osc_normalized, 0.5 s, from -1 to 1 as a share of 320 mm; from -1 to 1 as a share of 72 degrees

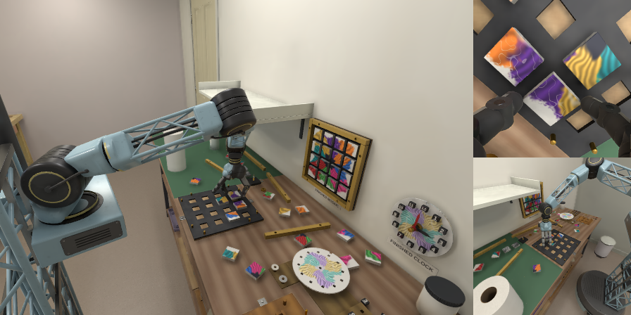R 738 160 1023, 0 0 -100, -57 82 0, 71, tips 0 -49 176, 30 108 170, 0 46 178, -30 106 171. Base. Camera 120 -751 1734, 52 75 -42, 83 -56 1

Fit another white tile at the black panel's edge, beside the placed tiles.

[0.005, 0.001, -0.023, -0.006, -0.007, 0.001, 0.25, 0.000, 0.000, 0.000, 0.000, 0.000, 0.000, 0.000, 0.000, 0.000, 0.000, 0.000, 0.000, 0.000, 0.000, 0.000]
